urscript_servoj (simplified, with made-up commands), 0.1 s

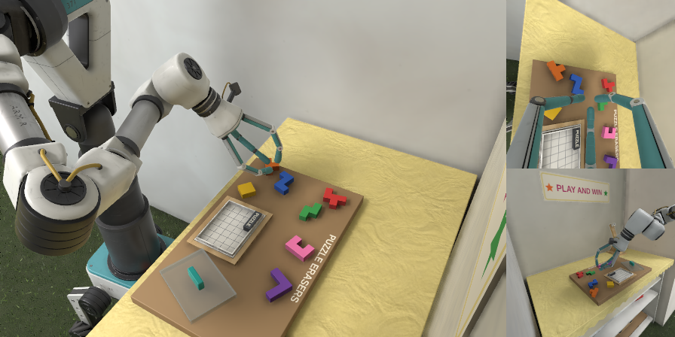R joints 74 35 -103 140 27 -81 142, 476 40 126, 53 27 -80, 76 -57 31, 21, tips 0 -20 197, 13 8 197, -13 8 197. Torso joints 376. Camera 785 -675 800, -33 67 -66, 91 41 -4
servoj([1.2871, 0.6181, -1.7924, 2.4355, 0.4651, -1.4194, 2.4781])
rq_move(225)
set_thumb([0.000, -0.020, 0.197])
set_index([0.013, 0.008, 0.197])
set_middle([-0.013, 0.008, 0.197])
set_torso([0.376])

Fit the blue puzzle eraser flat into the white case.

servoj([1.3381, 0.5389, -1.7418, 2.3382, 0.7323, -1.4362, 2.4566])
rq_move(198)
set_thumb([0.000, -0.026, 0.200])
set_index([0.022, 0.013, 0.200])
set_middle([-0.023, 0.013, 0.200])
